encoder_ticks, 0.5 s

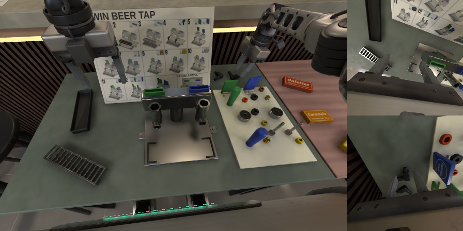R joints 86 28 -112 23 -59 80 -104, 597 -357 36, -2 18 -98, -100 -10 0, 42. L joints 112 39 -101 109 -73 88 -108, 402 136 193, 0 0 -100, 8 -100 0, 80. Torso joints 332. Base. Head -6 55. Camera 112 -8 428, 57 -6 -82, -10 -99 0
3031,2365,773,2313,1377,2959,868,42,3324,2497,899,3292,1219,3045,822,80,332,0,0,2048,1980,2675

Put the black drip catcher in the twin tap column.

3033,2371,772,2326,1375,2955,874,42,3226,2630,840,3249,1102,2987,677,80,332,0,0,2048,1978,2674
